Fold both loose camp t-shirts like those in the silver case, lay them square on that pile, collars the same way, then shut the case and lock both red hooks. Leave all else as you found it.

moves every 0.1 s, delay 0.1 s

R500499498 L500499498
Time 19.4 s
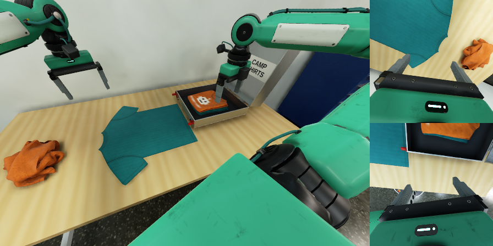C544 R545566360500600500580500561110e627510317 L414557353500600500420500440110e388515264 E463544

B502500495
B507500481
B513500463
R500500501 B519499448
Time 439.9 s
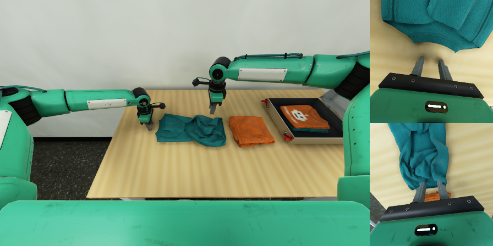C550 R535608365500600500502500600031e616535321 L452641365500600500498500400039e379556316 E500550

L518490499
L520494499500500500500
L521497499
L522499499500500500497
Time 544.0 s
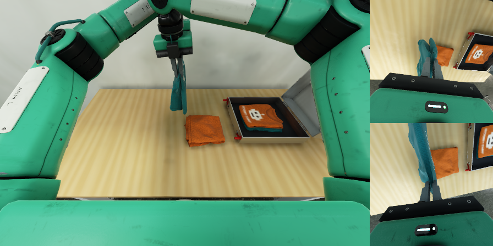C550 R496557359511599508599489498007e579514328 L497557398511599495599489498007e432529333 E500550

B500428500
B500429500
B500431501
B500435501
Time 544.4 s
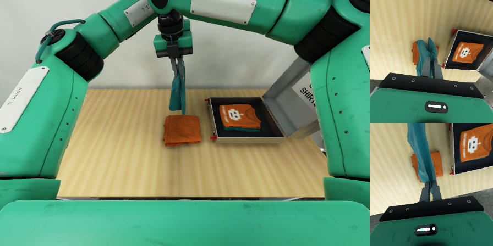C550 R496557359511599508599489498007e579514328 L497557398511599495599489498007e432529333 E500550

B500439500
B500443500
B500448501
B500454500
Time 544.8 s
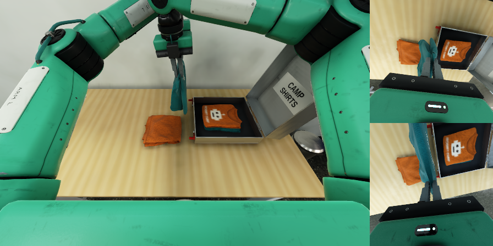C550 R496557359511599508599489498007e578514328 L497557398511599495599489498007e431529333 E500550

B500460500
B500467500
B500474500
B500482500
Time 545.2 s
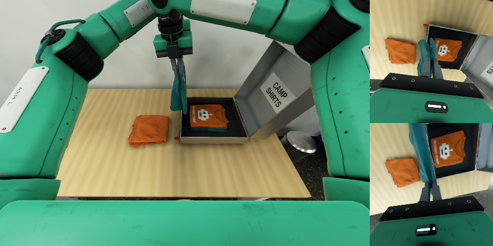C550 R496557359511599508599490498007e578514328 L497557398510599495599490498007e431529333 E500550

B500489501
hold
hold
hold
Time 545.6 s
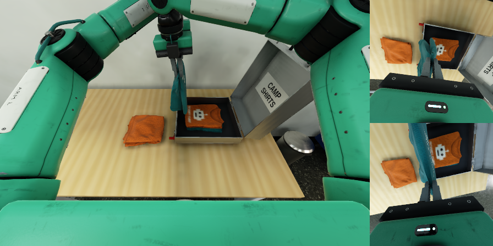C550 R496557359511599508599490498007e578514328 L496557398510599495599489498007e431529333 E500550

hold
hold
hold
hold
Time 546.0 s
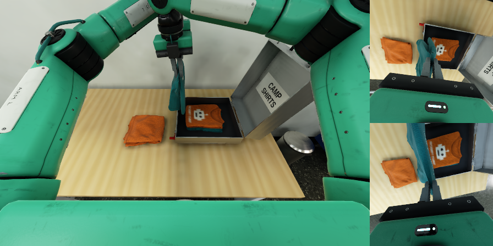C550 R496557359511599508599489498007e579514328 L497557398511599495599489498007e432529333 E500550

hold
hold
hold
hold
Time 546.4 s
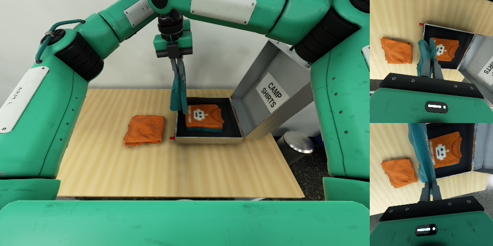C550 R496557359511599508599489498007e579514328 L497557398511599495599489498007e432529333 E500550

hold
hold
hold
hold
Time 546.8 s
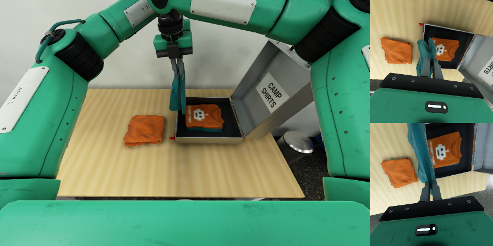C550 R496557359511599508599489498007e579514328 L497557398511599495599489498007e432529333 E500550

hold
hold
hold
hold
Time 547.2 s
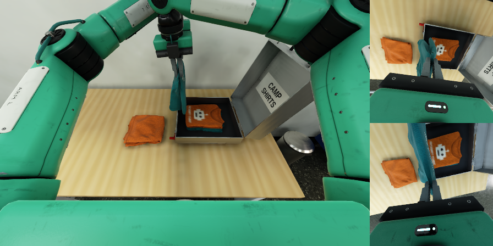C550 R496557359511599508599489498007e579514328 L497557398511599495599489498007e432529333 E500550

hold
R506499498500500499500 L505499498500500499500
R512500498500500498500 L512500498500500498500
R521500498500499496500e512493495 L520501498500500496500
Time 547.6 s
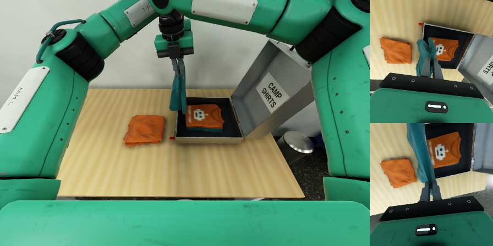C550 R498557359512599508599488498007e580514328 L498557398512599495599488498007e432529333 E500550

R528501498500499495500e516487491 L526501498500499495500
R533502497500499494500e520490491 L532502497500499494500
R536504497500500494500e520496493 L536504497501499494500
R537504498500500493500e521490489 L537505498501499494500
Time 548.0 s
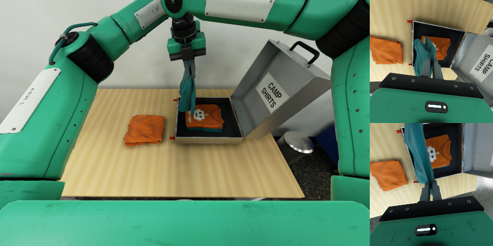C550 R509559359519598509598481499007e586510325 L510559397519598494598481499007e438531334 E500550

R538505498500499493500e520488488 L537506498500500493500
R537505497500499493500e520495490 L536506497500500493500
R536506497499500494500e520500492 L536507498500499493500
R536507498499500494500e517493489 L536507498500499493500
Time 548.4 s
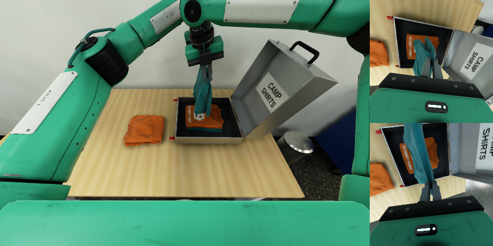C550 R525561358528596509596472500007e596506320 L525561397527596495596472500007e447533334 E500550

R536508499500500493500e516491488 L535508498500500493500
R535509498500500493500e516498491 L534510497501500494500
R534511498500500493500e518504493 L534511498501500494500
R534513498500500494500e518506494 L535512499500500493500
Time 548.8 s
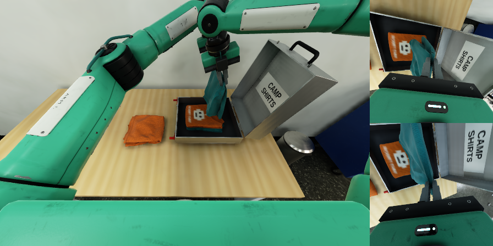C550 R541565358536593508593463500007e604504315 L541566397536593495593464500007e458536334 E500550

R534514498500500494500 L534514499500500493500
R530513498500500494500 L530513498501500494500
R525512499500500495500 L525512498501500495500
R518508499500500496500 L518508498500500496500
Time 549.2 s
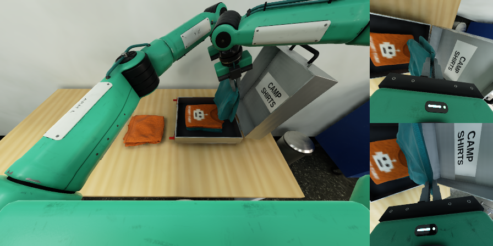C550 R555572358544589509590456500007e612506312 L555572397544590495590456500007e468540331 E500550

R513505499500501497500 L512506498
R506502498 L505503498
R501500498500500499500 L500500498501500499500
hold
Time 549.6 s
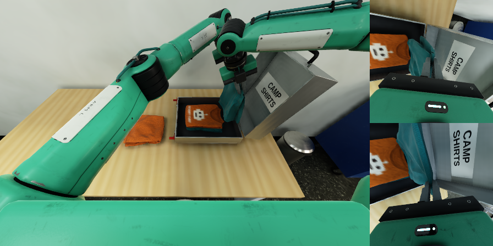C550 R560574358546588508589453499007e615508311 L560574397546589494589454500007e475541329 E500550

hold
R499499499
hold
hold
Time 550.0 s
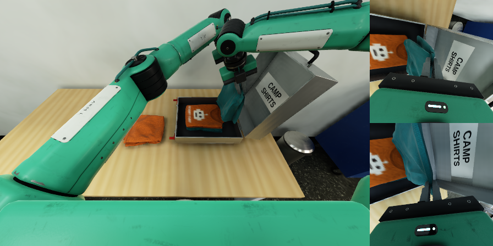C550 R560574358547588508588453500007e615508311 L560574397547588495588453499007e474542330 E500550

L497498497
hold
hold
hold
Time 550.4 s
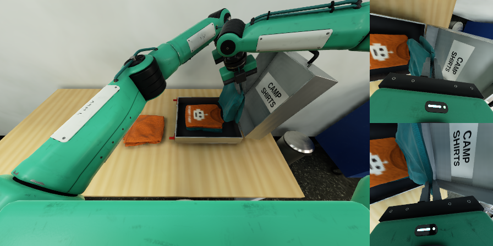C550 R560574358547588508588453500007e615508311 L560574397547588495588453499007e474542330 E500550

hold
hold
hold
L498499498
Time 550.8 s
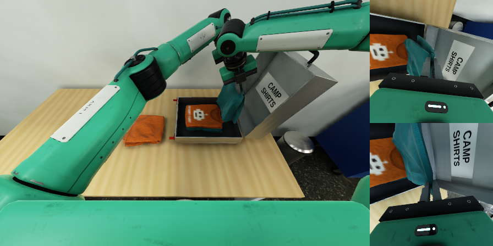C550 R560574358547588508588453500007e615508311 L560574397547588495588453499007e474542330 E500550

hold
hold
R498502499 L498502498
R497506499500500499500 L497506498500500499500
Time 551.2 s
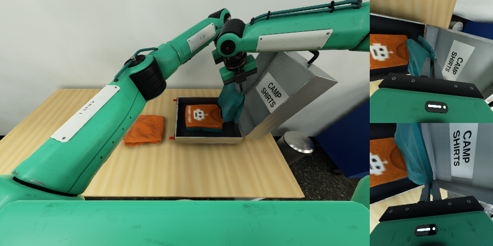C550 R560574358547588508588453500007e615508311 L560574397547588495588453499007e474542330 E500550

R496510499 L495511498
R493512499500500498500 L492513498499499498500
R489514499 L489513498
R485513499501500498500e485503511 L485512498500500498500
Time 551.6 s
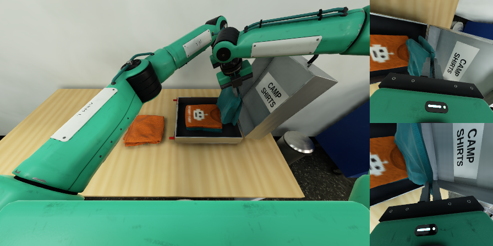C550 R558579358548587508588452500007e613510313 L558579397548588494588452500007e469545332 E500550

R481511499e481502512 L481511498
R477509499500500499500e479503513 L477510498
R476510499e478505514 L476509498500500499500
R477510499500500499500 L476510498500500498500
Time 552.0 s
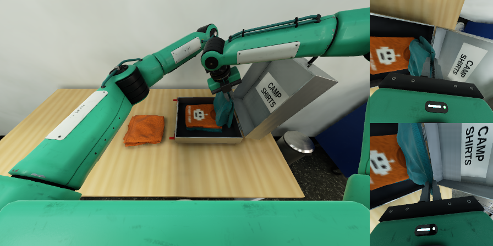C550 R550584358550586508587450499007e606511318 L550584397549587495587451500007e458550335 E500550

R477510499 L477510499
R477510499500500499500 L478510499
R478511499500500498500 L478511498500500499500
R478511499 L478511499500500498500
